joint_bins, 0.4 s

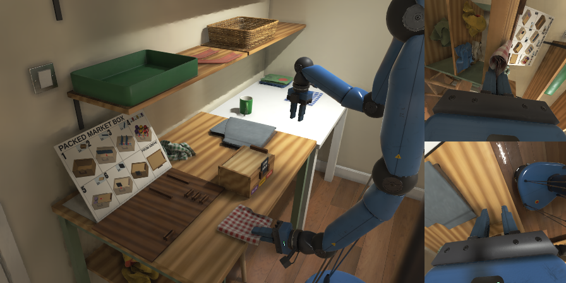R joints 16 4 105 0 -109 -90, 438 -319 206, 0 0 -100, -96 28 0, 30. L joints 0 -13 41 0 46 -90, 371 216 4, 97 0 -26, 26 0 97, 7. Torso joints 837. Base. Camera 69 1012 815, 45 -75 -48, -86 -52 0

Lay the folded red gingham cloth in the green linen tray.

128 128 128 128 128 128 80 129 127 130 127 127 128 16 128 128 128 128
